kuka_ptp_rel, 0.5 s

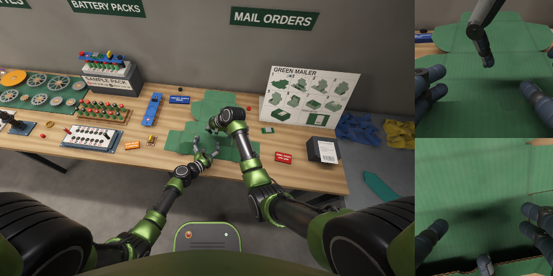R joints -14 15 82 28 -73 110, 597 -64 56, 17 -13 -98, -22 -97 9, 80, tips 0 -49 145, 12 49 147, -12 48 148. L joints -23 -8 78 100 -28 -15, 551 0 48, 96 -17 -21, -19 -98 -10, 81, tips 0 49 146, 12 -49 147, -12 -48 146. Torso joints 749. Base. Head 0 60. Camera 98 1 878, 50 0 -87, 0 -100 0

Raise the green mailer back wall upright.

R: PTP_REL {A1 2.04, A2 -7.79, A3 9.85, A4 -16.31, A5 -3.44, A6 -51.48}
R: GRIP(81.3)
L: PTP_REL {A1 -0.02, A2 0.02, A3 -0.07, A4 0.09, A5 0.01, A6 -0.10}
L: GRIP(85.2)
